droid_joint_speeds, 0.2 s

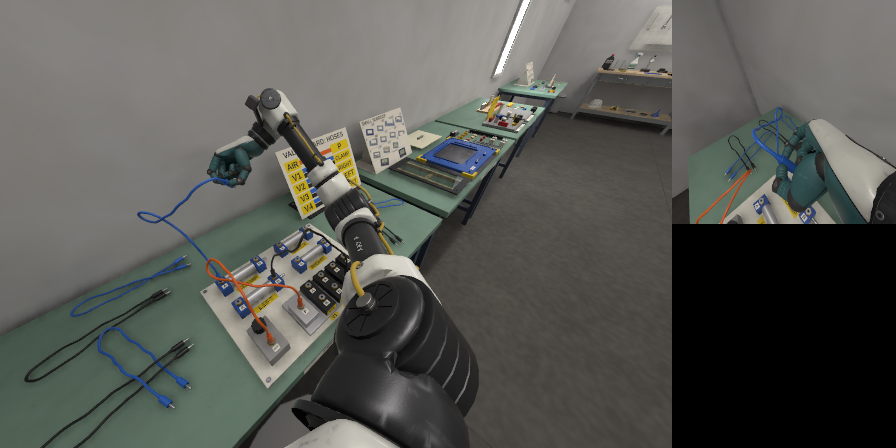R joints 49 56 79 100 -101 12, 482 -406 357, -21 68 -70, 96 29 -1, 2, tips 18 34 107, 19 57 107, 7 45 62, -10 44 56, -22 42 51. Torso joints 409. Base. Head -64 40. Camera 32 -84 660, 32 -68 -66, -90 -43 1

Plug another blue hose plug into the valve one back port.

[0.00, 0.00, 0.01, 0.00, 0.00, 0.01, 1.00, 0.000, 0.000, 0.000, 0.000, 0.000, 0.000, 0.000, 0.000, 0.000, 0.000, 0.000, 0.000, 0.000, 0.000, 0.000, 0.000, 0.000, 0.000, 0.00, 0.00, 0.00]
